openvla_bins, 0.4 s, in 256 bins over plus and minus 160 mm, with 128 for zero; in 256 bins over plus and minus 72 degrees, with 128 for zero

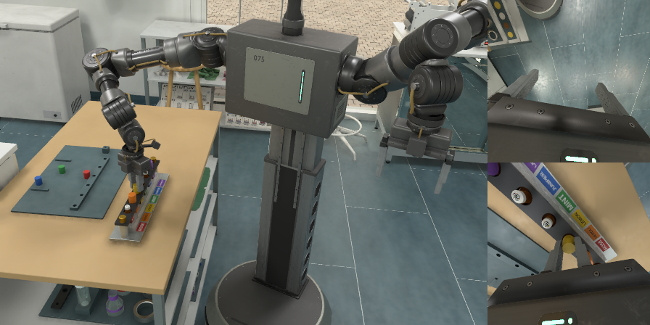R -363 80 1535, -4 85 53, 81 34 -48, 23. L 345 33 949, -5 85 52, 89 28 -37, 110. Base. Camera 990, 4 -85 -52

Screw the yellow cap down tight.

128 128 128 127 142 137 89 128 128 128 128 128 128 255 128 128 128
